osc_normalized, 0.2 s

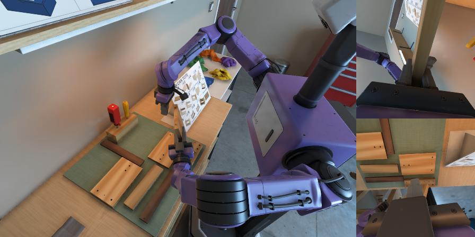R 505 -134 294, 1 0 -100, -27 -96 0, 0. L 425 -47 276, 13 -97 18, 96 8 -28, 20. Base. Camera 444 492 874, 0 -72 -70, -99 -8 9

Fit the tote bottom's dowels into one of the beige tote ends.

[0.000, 0.000, 0.000, 0.000, 0.000, 0.000, 0.99, 0.023, 0.090, -0.039, -0.136, 0.182, -0.014, 0.97, 0.000, 0.000, 0.000]
